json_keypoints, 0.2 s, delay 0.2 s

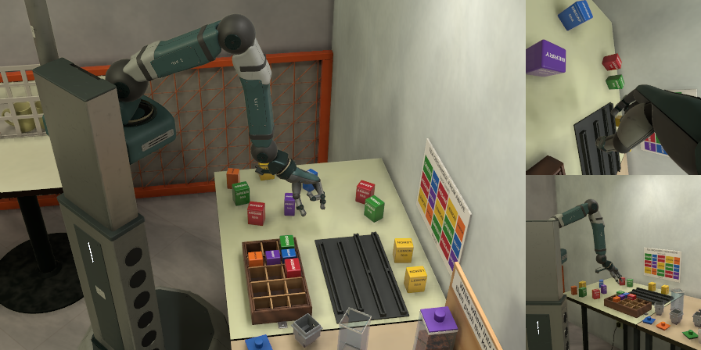R 342 -433 113, -20 -50 -84, 95 -31 -4, 32, tips 15 14 124, 15 80 126, 7 44 74. Base. Camera -827 -1345 1356, 58 55 -60, 68 -73 -2
{"arm": {"points": [366.3, -373.0, 213.5, 317.2, -425.1, 113.7, 366.7, -441.4, 111.5], "thumb": [15.2, 14.4, 124.4], "index": [14.9, 79.5, 125.5], "middle": [6.6, 43.8, 73.8]}, "base": [0.0, 0.0, 0.000]}

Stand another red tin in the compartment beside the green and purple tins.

{"arm": {"points": [471.7, -366.5, 205.1, 436.0, -436.5, 110.7, 487.7, -442.4, 109.9], "thumb": [15.3, 13.7, 124.4], "index": [14.9, 79.4, 125.5], "middle": [6.6, 43.5, 73.4]}}
